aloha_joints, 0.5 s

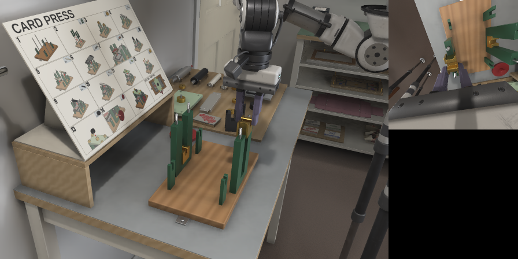R joints 1 107 -82 109 -71 91 20, 499 378 188, 0 0 -100, 100 -3 0, 25. Torso joints 618. Base. Camera 357 1095 550, 30 -82 -48, -93 -37 4
[0.026, 1.875, -1.437, 1.897, -1.238, 1.593, 0.351, 0.22, 0.618, 0.000, 0.000, 0.000]

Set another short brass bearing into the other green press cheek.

[0.072, 1.825, -1.464, 1.977, -1.322, 1.495, 0.373, 0.18, 0.618, 0.000, 0.000, 0.000]
